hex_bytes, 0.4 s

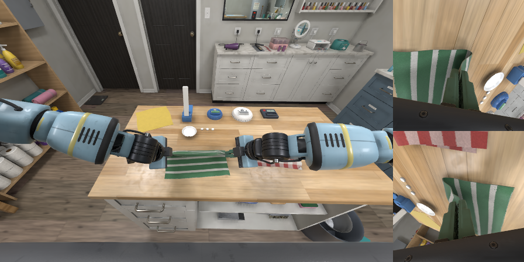R 136 482 344, -46 78 43, 6 51 -86, 3. L -121 484 343, 14 85 51, -6 -51 86, 3. Base. Head 0 45. Camera 1394, 0 71 71, 100 0 0

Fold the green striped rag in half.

81B90483F8F27A1791F638097288326D17F1845F69800800800800800
